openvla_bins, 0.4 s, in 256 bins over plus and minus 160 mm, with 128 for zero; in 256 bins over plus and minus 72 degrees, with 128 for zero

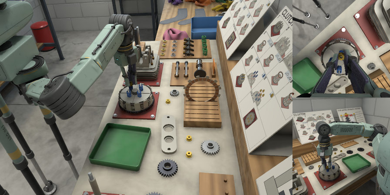R -69 -70 1042, 9 79 61, 72 -47 50, 16. Base. Camera 691, -9 -79 -61

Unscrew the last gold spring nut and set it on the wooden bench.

128 128 128 120 59 74 0 128 128 128
